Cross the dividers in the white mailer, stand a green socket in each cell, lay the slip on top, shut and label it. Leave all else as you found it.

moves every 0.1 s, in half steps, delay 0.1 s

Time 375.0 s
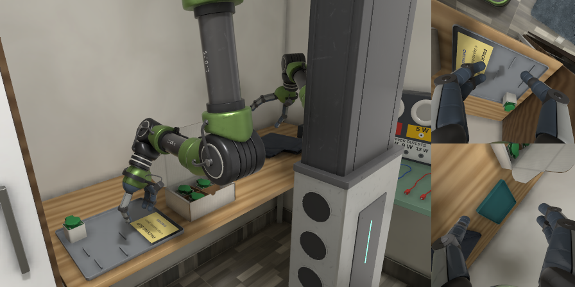C520 R549590568434574513425436483118t500432646i512567647m488567647e582561477 L441627451489599508450502413060t500539645i512462646m488463646e510560395

hold
hold
hold
hold
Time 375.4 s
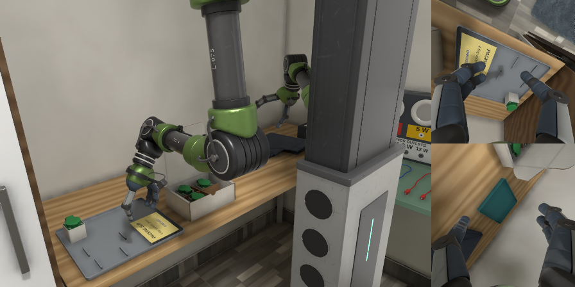C520 R549590569434574513425436483118t500432646i512567647m488567647e583561476 L442627452489599508450501413060t500539646i512462646m488463646e510560396

hold
hold
hold
hold
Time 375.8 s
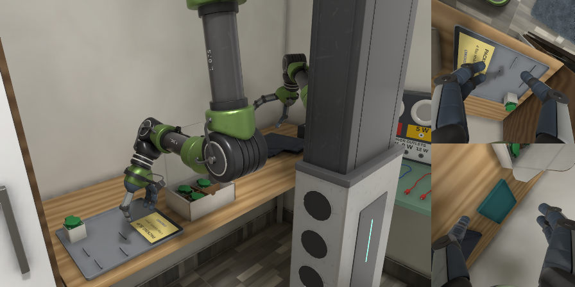C520 R549590569434574513425436483118t500432646i512567647m488567647e583561476 L441627452489599508450501413060t500539646i512462646m488463646e510560396

hold
hold
hold
L480502504500502500500
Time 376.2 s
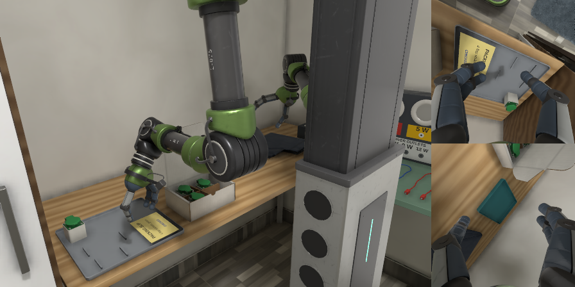C520 R549590569434574513425436483118t500432646i512567647m488567647e583561476 L441627452489599508450501413060t500539646i512462646m488463646e510560396

L457504512500506500500
L424508522501510501500
L400510529501512501500
L382512535500514503500
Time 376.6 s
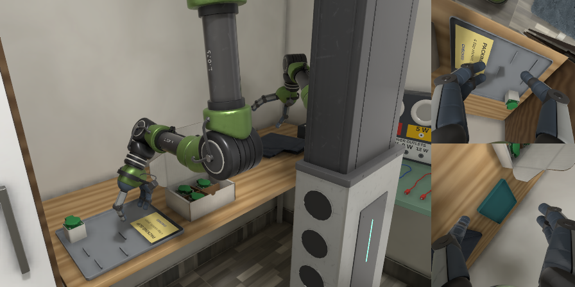C520 R549590569434574513425436483118t500432646i512567647m488567647e583561476 L432628454489599509446502416060t500539646i512462646m488463646e506561402

L370512537500514503500
L367512537501516504500
L366512539501516504500
L367512537501516504500
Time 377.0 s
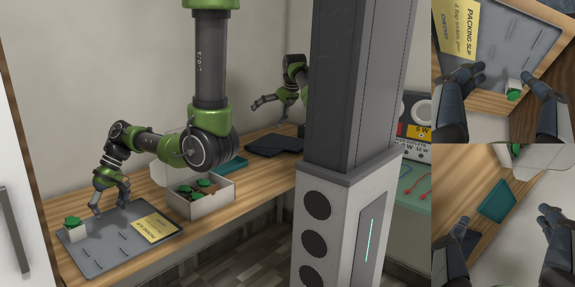C520 R549590569434574513425436483118t500432646i512567647m488567647e583561476 L411630461489599510439501420060t500539645i512462646m488463646e493561414

L367512540501516504500
L370512537501516504500
L376510535501516504500
L398508529500512503500
